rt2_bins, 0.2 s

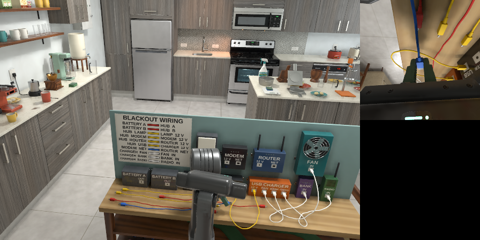R 421 -107 71, 9 -49 -87, 98 17 0, 14. Base. Camera -682 6 983, 91 10 -40, 12 -99 2

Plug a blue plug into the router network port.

0 144 107 152 129 128 138 255 128 128 128
